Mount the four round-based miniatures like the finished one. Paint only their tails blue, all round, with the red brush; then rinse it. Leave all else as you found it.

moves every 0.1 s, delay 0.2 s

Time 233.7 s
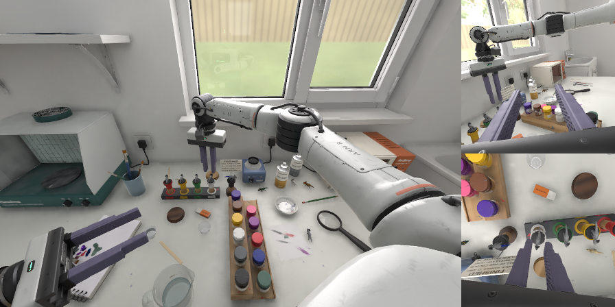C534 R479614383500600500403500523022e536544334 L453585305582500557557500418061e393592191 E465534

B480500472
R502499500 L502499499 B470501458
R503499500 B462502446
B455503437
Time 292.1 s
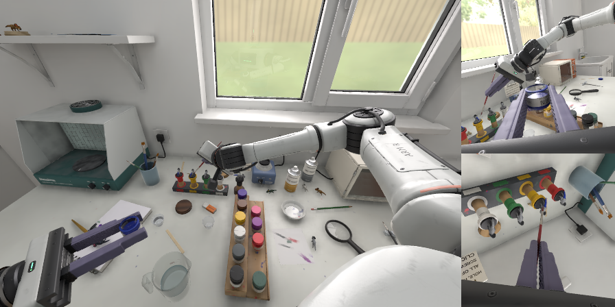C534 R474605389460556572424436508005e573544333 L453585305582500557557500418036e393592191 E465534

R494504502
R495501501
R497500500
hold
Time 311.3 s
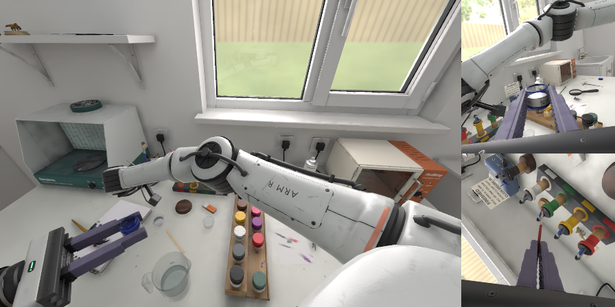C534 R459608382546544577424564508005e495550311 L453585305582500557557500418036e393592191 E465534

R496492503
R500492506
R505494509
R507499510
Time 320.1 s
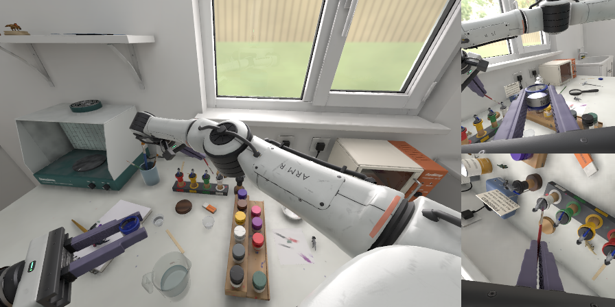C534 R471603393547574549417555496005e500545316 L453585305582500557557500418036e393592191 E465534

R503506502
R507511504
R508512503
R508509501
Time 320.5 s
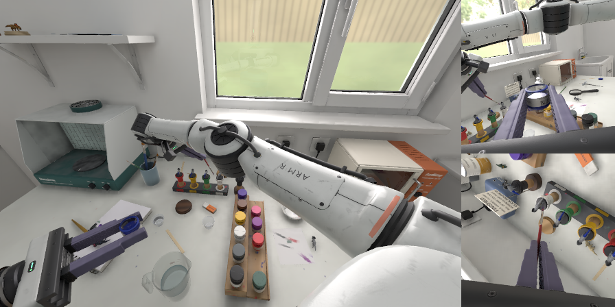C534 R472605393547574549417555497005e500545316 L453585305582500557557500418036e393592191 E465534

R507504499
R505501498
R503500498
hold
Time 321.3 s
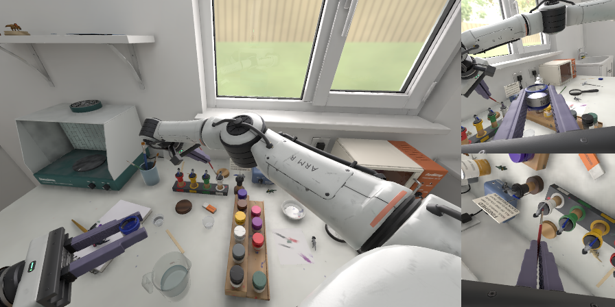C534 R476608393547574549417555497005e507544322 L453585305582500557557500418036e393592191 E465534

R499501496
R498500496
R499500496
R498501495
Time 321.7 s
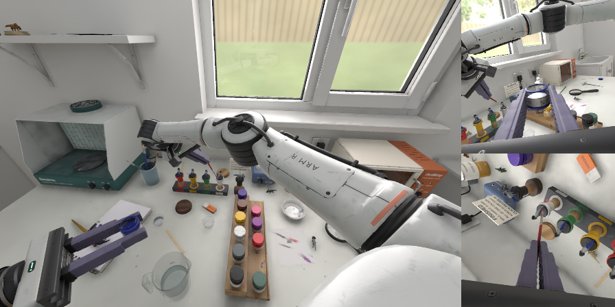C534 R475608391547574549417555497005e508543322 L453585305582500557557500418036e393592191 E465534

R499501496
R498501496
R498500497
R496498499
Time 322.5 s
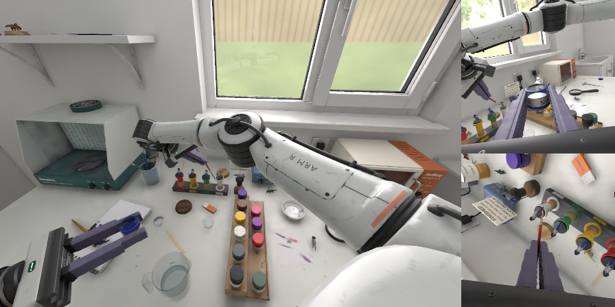C534 R473607390547574549417555497005e506543321 L453585305582500557557500418036e393592191 E465534

R510499507
R508503506
R503505503
R500505501
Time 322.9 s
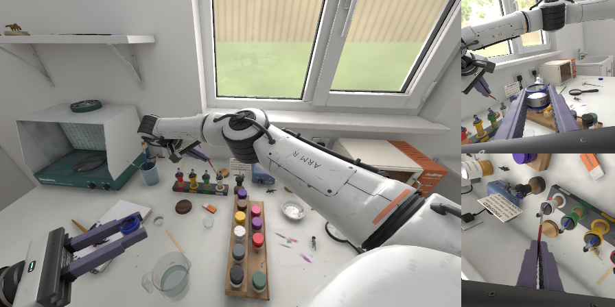C534 R476605393547574549417555497005e508542322 L453585305582500557557500418036e393592191 E465534

hold
R499501500
R499501499
R498501497
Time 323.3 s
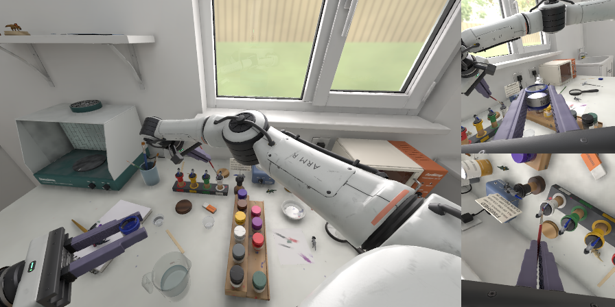C534 R476607393547574549417555497005e508543322 L453585305582500557557500418036e393592191 E465534

R498501496
R498501496
R499501497
R498501497
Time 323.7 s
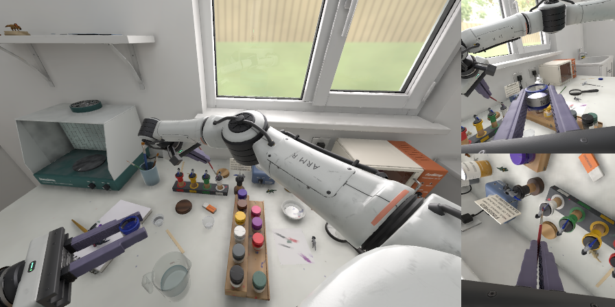C534 R476607392547574549417555497005e508543322 L453585305582500557557500418036e393592191 E465534

R497502496
R497502496
R497502496
R498502496
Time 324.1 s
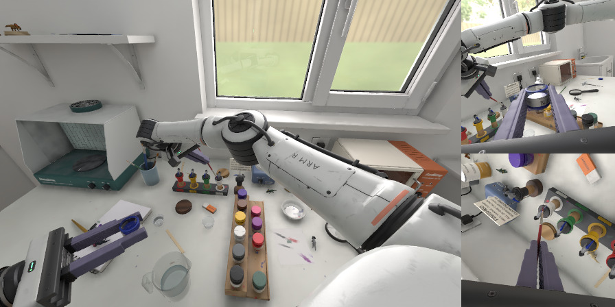C534 R475607390547573549417555497005e508543322 L453585305582500557557500418036e393592191 E465534

R497500497
R497496499
R496491505
R495487510
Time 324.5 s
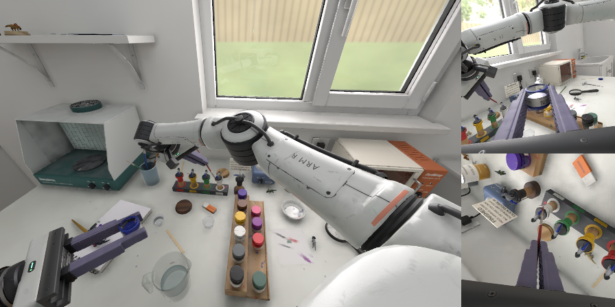C534 R474608389547574549417555496005e508543322 L453585305582500557557500418036e393592191 E465534

R496491508
R498497503501499500500
hold
hold
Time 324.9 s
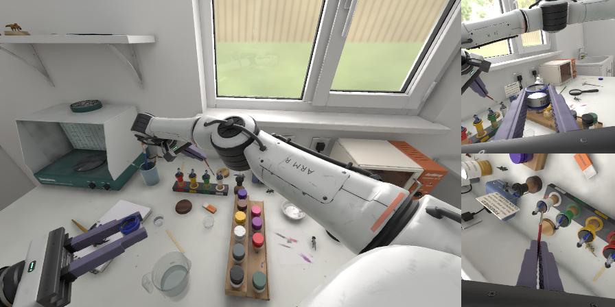C534 R472604392547574549417555497005e503543319 L453585305582500557557500418036e393592191 E465534

R501499500500500501500
R504497499502501505500
R508494497505503509500
R511493496506503512500
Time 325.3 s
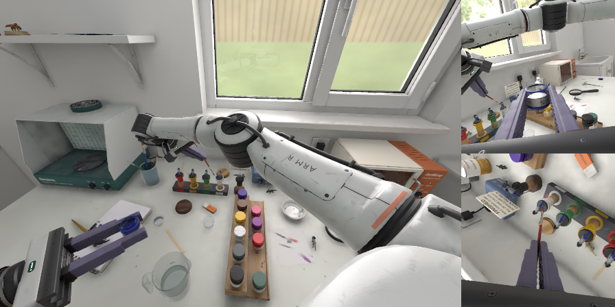C534 R472604392545574550416554497005e505542320 L453585305582500557557500418036e393592191 E465534

R512493496507504514500
R516493494508505518500
R520493492510506521500
R523493491511507524500
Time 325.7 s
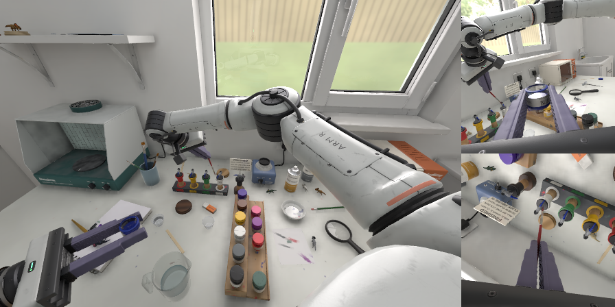C534 R477600390533576556407536507005e522534329 L453585305582500557557500418036e393592191 E465534

R527496490512508529500
R531501488513509534500
R534507487512510537500
R533512487511510538500
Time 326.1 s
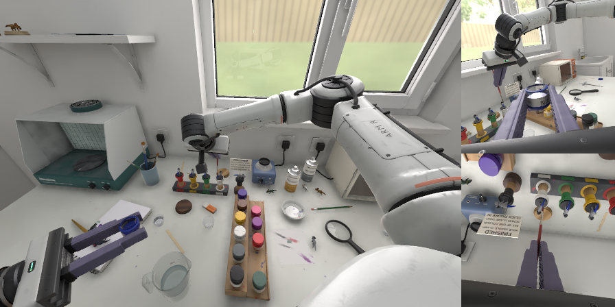C534 R489598386509573568402493520005e551529334 L453585305582500557557500418036e393592191 E465534

R526514489508508533500
R519512492506506525500
R510507496503504514500
R503503499
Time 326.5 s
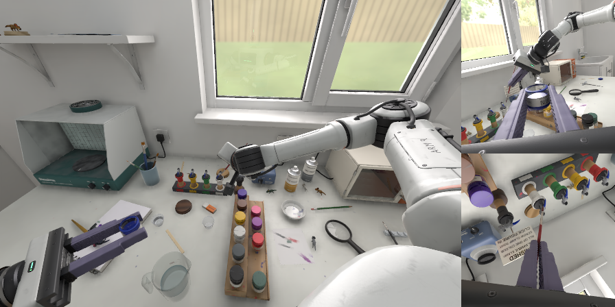C534 R501602381483559579423442527004e582539329 L453585305582500557557500418036e392592191 E465534

hold
hold
R500504504
R499507507
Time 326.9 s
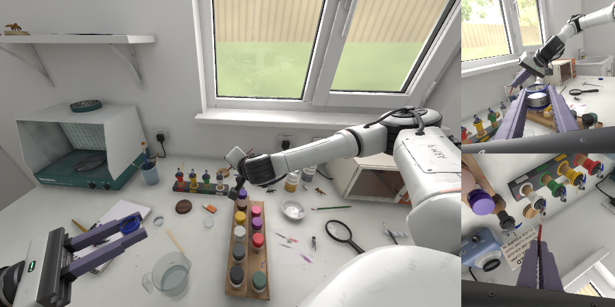C534 R503604381480557580428436528004e588542327 L453585305582500557557500418036e393592191 E465534

R497509508
R495509506
R494505503e494499503
R495501502e494497503
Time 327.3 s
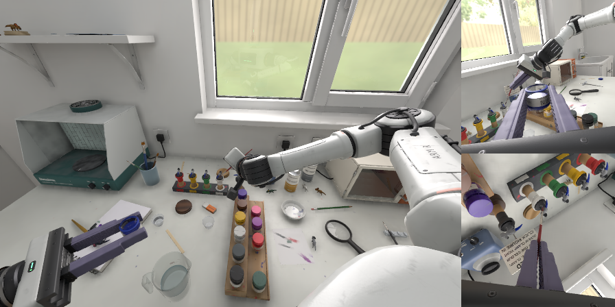C534 R502607383480557580428436528004e586543328 L453585305582500557557500418036e393592191 E465534

Re498499501
R499500500
R499500498
R498499497
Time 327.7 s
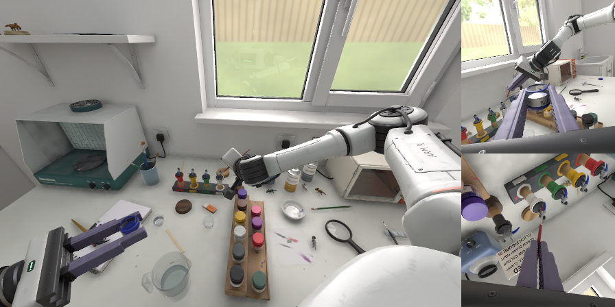C534 R500607384480557580428436528004e584542329 L453584305582500557557500418036e392592191 E465534

R498500497
R498500497
R498500496
R498501496
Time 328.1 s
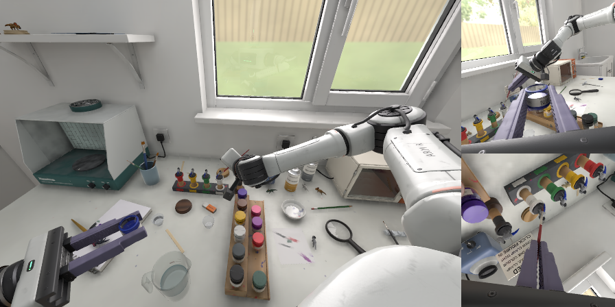C534 R500607383480557580428436528004e583542329 L453584305582500557557500418036e392592191 E465534

R498501496
R498501496
R498501496
R498501496
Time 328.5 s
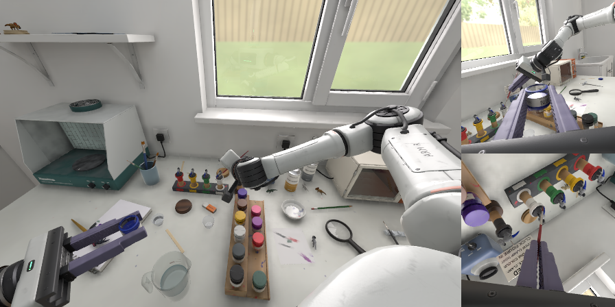C534 R499607381480557580428436528004e582542330 L453584305582500557557500418036e392592191 E465534

R499499496
R501497497
R505494500
R507493503
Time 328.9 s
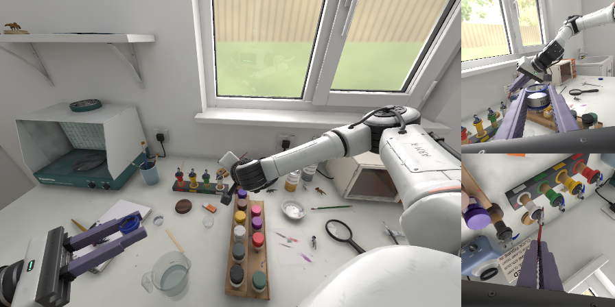C534 R498607379480557580428436528004e582542330 L453584305582500557557500418036e392592191 E465534

R503493507
R499494511
R497498511
R499503508
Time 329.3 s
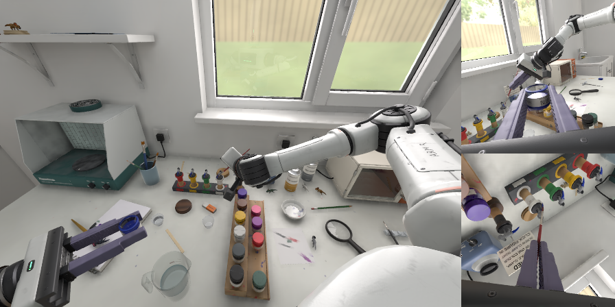C534 R500604382480557580428436528004e584542329 L453584305582500557557500418036e392592191 E465534

R501506504
R501505501e501500500
R501503500e501499500
Re501499500
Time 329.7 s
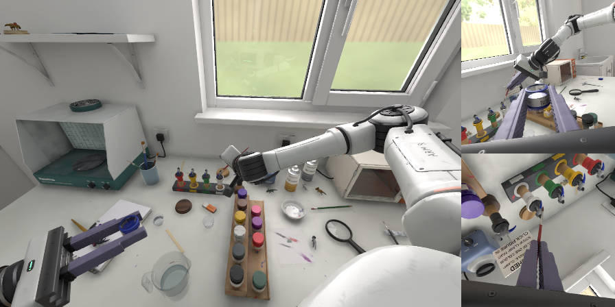C534 R500606384480557580428436528004e583542329 L453584305582500557557500418036e392592191 E465534

R500501498500500500500
R499501497
R499501496
R498501496
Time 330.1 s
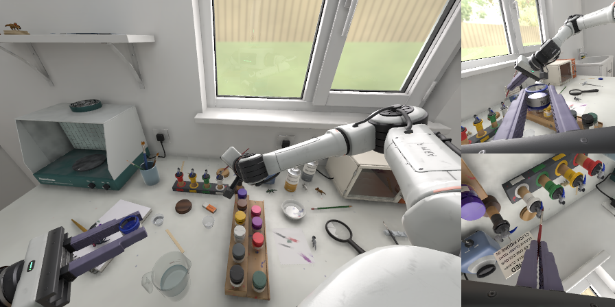C534 R499606384480557580429436527004e583542329 L453584305582500557557500418036e392592191 E465534

R498501496
R499501496
R499502496
R499502496
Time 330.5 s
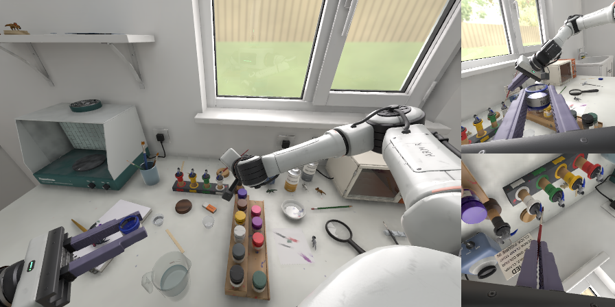C534 R499606382480557580429436528004e583542329 L453584305582500557557500418036e392592191 E465534

R499502496
R499502495
R499500496
R501496498
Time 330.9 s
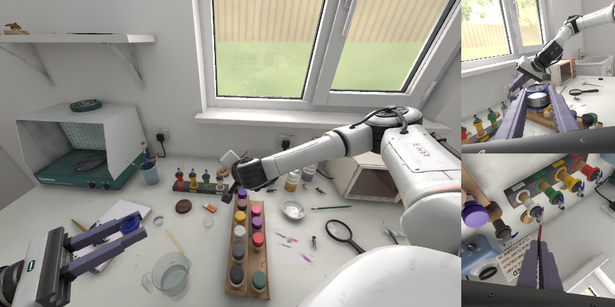C534 R498607381480556580429436528004e582542330 L453584305582500557557500418036e392592191 E465534

R506490501
R511487503
R509491502
hold
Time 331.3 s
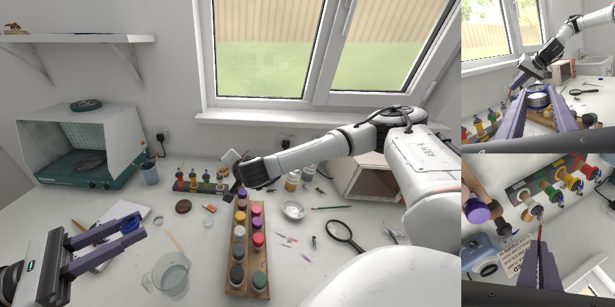C534 R500605380480557580428436528004e584542329 L453584305582500557557500418036e393592191 E465534

hold
hold
hold
hold
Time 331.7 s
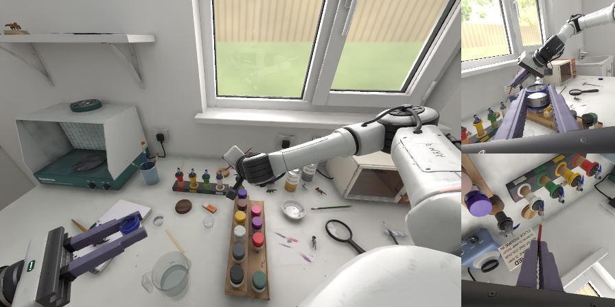C534 R502603380480557580428436528004e586541328 L453584305582500557557500418036e393592191 E465534

hold
R500485500
R497470501500499498500e500485499
R486464504499497488500
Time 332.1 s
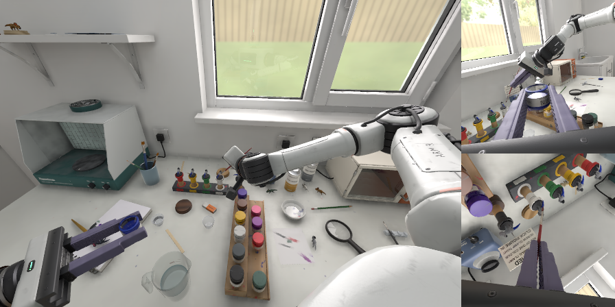C534 R502603380480557580428436528004e586541328 L453584305582500557557500418036e392592191 E465534

R474467507499494476500
R462482509497490466500
R454496510495487461500
R452502511493485460500
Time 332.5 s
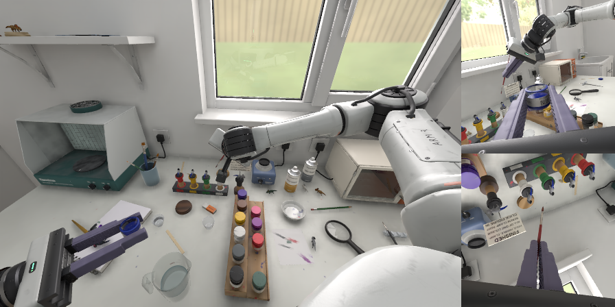C534 R493589383489562578413456523004e578533331 L453585305582500557557500418036e393592191 E465534

R454503510491484462500
R459503508490485467500
R464504506490487472500
R468505506490488475500
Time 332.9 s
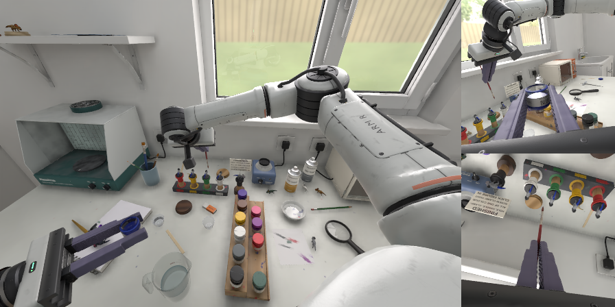C534 R473590387513571570401515503004e541525333 L453585305582500558558500418036e393592191 E465534

R474511506491490480500
R479517505493492485500
R483520505494493487500
R488523504496495491500
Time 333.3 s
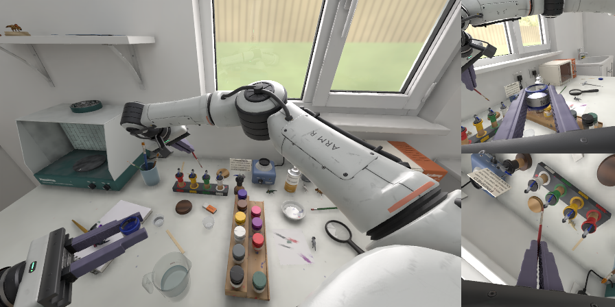C534 R460593389528574561413547483004e514530324 L453585305582500558558500418036e393592191 E465534

R494526502498497496500
R499520502
hold
hold
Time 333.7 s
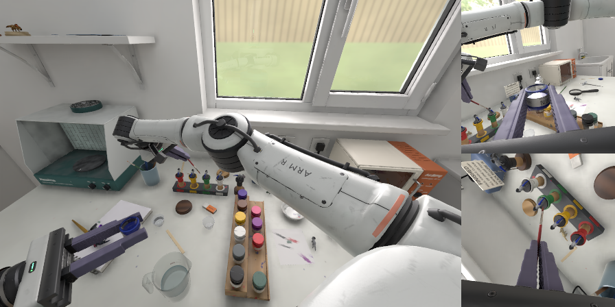C534 R456604390532574559420555475004e500541316 L453585305582500557557500418036e393592191 E465534

R504504497501500500500
R508507494
R510503499
R510497506
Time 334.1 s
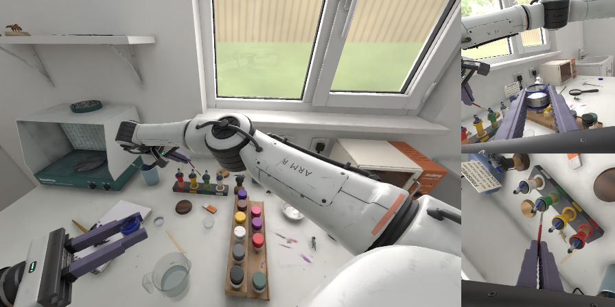C534 R457606389532574560420555475004e501542317 L453585305582500557557500418036e393592191 E465534

R508499508499500499500
R506503507
R502505504
R500505502
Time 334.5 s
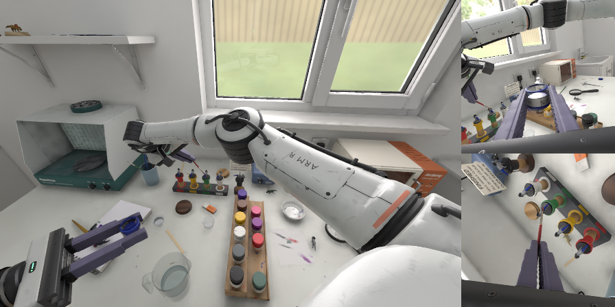C534 R460606391532574559421555475004e505540320 L453585305582500557557500418036e393592191 E465534

hold
R499501500
R499500498
R500501497
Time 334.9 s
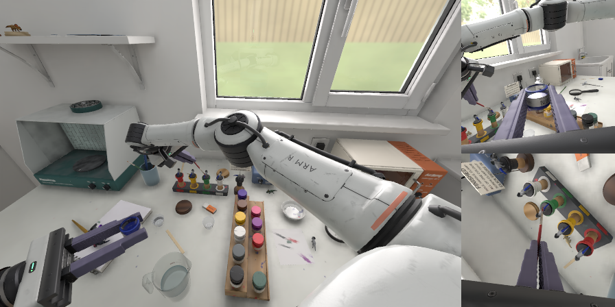C534 R461607392532574559421555475004e505542320 L453585305582500557557500418036e393592191 E465534

R500500497
R499501496
R499501496
R499501496
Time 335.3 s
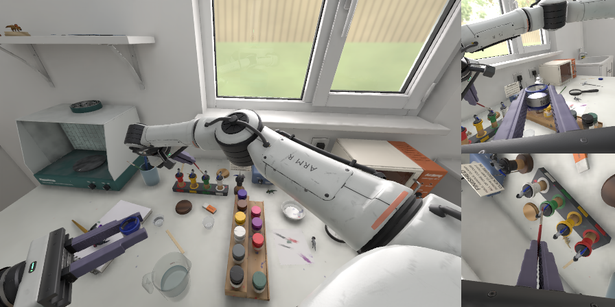C534 R460607391532574559421555475004e505542320 L453585305582500557557500418036e393592191 E465534

R499502496
R499502495500500501500
R498502495
R498501496
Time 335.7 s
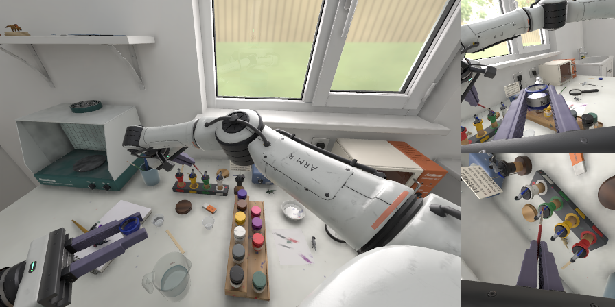C534 R460608389532573560421555475004e505541320 L453585305582500557557500418036e393592191 E465534

R498500497
R498497498
R495491503
R492487508
